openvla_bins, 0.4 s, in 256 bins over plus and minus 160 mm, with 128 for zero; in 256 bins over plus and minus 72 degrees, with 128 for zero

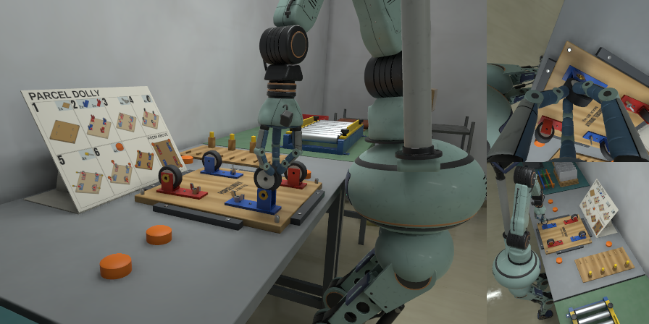R 73 13 774, -3 98 22, -88 -13 46, 12, tips 0 -6 145, 15 9 146, -16 9 146. Base. Camera 1114, 2 -97 -24

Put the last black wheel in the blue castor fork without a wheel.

128 136 130 128 128 128 0 128 128 128 128 128 128 128 128 128 128 128 128
